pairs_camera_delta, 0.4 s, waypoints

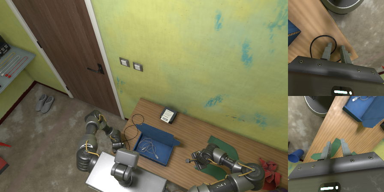R 339 456 1430, -11 47 88, -36 -84 41, 30. L -195 482 1805, 5 52 85, -97 23 -9, 28. Base. Camera 1793, -5 -52 -85

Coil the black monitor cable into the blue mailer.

R: position x=+0 y=+0 z=+0 | L: position x=-1 y=+1 z=+1 grip=-28 | base forward=+0 left=+0 turn_left=+0.0
